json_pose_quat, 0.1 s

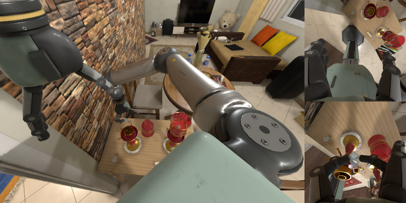R 551 -174 221, -16 5 -99, 21 -97 -8, 20, tips 0 -21 129, 23 90 140, 0 16 130, -23 91 139. L 336 -28 671, 0 0 -100, 0 -100 0, 126, tips 0 76 145, 23 -74 147, 0 -74 147, -23 -74 147. Base. Camera 117 -51 858, 52 -42 -74, -63 -78 0
{"right": {"position": [0.551, -0.174, 0.221], "rotation": [0.033, -0.990, -0.109, 0.079], "gripper": 0.020, "thumb": [0.000, -0.021, 0.129], "index": [0.023, 0.090, 0.140], "middle": [0.000, 0.016, 0.130], "ring": [-0.023, 0.091, 0.139]}, "left": {"position": [0.336, -0.028, 0.671], "rotation": [0.001, -1.000, 0.000, 0.001], "gripper": 0.126, "thumb": [0.000, 0.076, 0.145], "index": [0.023, -0.074, 0.147], "middle": [0.000, -0.074, 0.147], "ring": [-0.023, -0.074, 0.147]}, "base": [0.000, 0.000, 0.000]}

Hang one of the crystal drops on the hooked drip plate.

{"right": {"position": [0.568, -0.127, 0.210], "rotation": [0.040, -0.986, -0.133, 0.089], "gripper": 0.005, "thumb": [0.000, -0.018, 0.127], "index": [0.023, 0.092, 0.139], "middle": [0.000, 0.011, 0.128]}, "left": {"rotation": [0.000, -1.000, 0.000, 0.001]}}
